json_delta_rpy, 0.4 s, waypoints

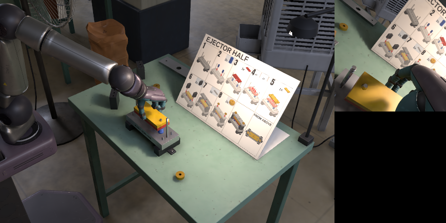R 424 -305 112, 3 0 -100, 100 -1 3, 48, tips 15 13 124, 24 76 126, 7 76 126, -10 42 56, -22 42 51. Base. Camera -164 -1069 918, 50 58 -64, 76 -65 0

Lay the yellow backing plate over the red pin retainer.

{"arm": {"position": {"x": -0.6, "y": 16.3, "z": 32.1}, "rotation": {"roll": -0.1, "pitch": 0.0, "yaw": 0.0}, "grip": 0.69, "thumb": {"thumb_x": 0.0, "thumb_y": -10.2, "thumb_z": -0.9}, "index": {"index_x": 0.1, "index_y": 11.2, "index_z": -0.9}, "middle": {"middle_x": 0.1, "middle_y": 11.3, "middle_z": -0.7}, "ring": {"ring_x": 0.0, "ring_y": -1.0, "ring_z": 2.0}, "little": {"little_x": 0.6, "little_y": -0.8, "little_z": 0.6}}, "base": {"forward": -0.2, "left": -0.5, "turn_left": 0.0}}
